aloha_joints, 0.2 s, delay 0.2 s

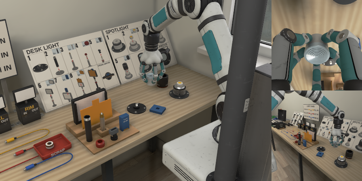R joints 9 35 87 0 58 -137, 651 -95 97, 0 0 -100, -61 79 0, 42, tips 0 -28 146, 27 -8 146, 17 23 146, -18 24 146, -27 -9 145. Torso joints 557. Base. Camera -424 683 753, 74 -47 -48, -55 -84 -2
[0.162, 0.606, 1.523, 0.001, 1.009, -2.394, 0.26, 0.000, -0.028, 0.146, 0.027, -0.008, 0.146, 0.017, 0.023, 0.146, -0.018, 0.024, 0.146, -0.027, -0.009, 0.145, 0.557, 0.000, 0.000, 0.000]

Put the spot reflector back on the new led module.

[0.305, 0.528, 1.597, 0.001, 1.019, -2.537, 0.17, 0.000, -0.015, 0.140, 0.009, -0.003, 0.137, 0.006, 0.008, 0.137, -0.006, 0.008, 0.137, -0.010, -0.003, 0.137, 0.557, 0.000, 0.000, 0.000]
